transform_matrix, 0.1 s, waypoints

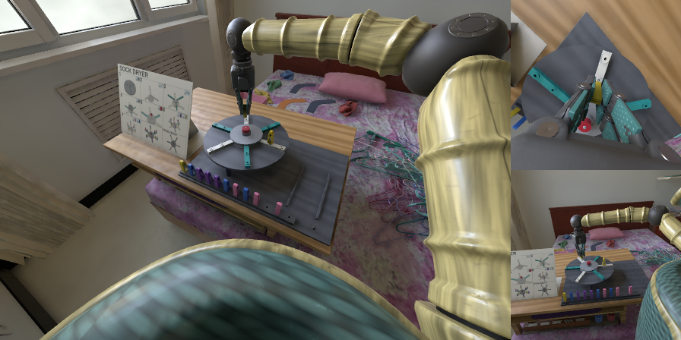R 697 310 165, 0 0 -100, 41 -91 0, 13. Camera 122 29 524, 60 25 -76, 38 -93 0
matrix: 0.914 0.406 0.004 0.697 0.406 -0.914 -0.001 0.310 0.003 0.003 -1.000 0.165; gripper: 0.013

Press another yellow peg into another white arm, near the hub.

matrix: 0.914 0.406 0.003 0.705 0.406 -0.914 -0.002 0.310 0.002 0.003 -1.000 0.158; gripper: 0.000
